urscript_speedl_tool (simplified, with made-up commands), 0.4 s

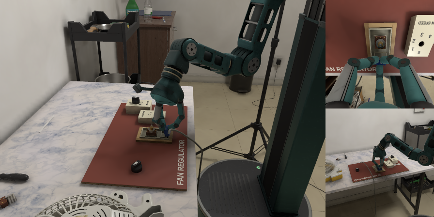R 11 433 699, -6 100 0, 58 3 82, 10, tips 0 -11 150, 9 5 150, -16 9 152. Camera 1186, 1 47 88, 100 -1 0

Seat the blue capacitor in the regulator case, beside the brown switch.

speedl(in_tool([0.001, -0.004, 0.007, 0.11, 0.05, 0.02]), a=5)
rq_move(254)
set_thumb([0.000, 0.000, 0.000])
set_index([0.000, 0.000, 0.000])
set_middle([0.000, 0.000, 0.000])
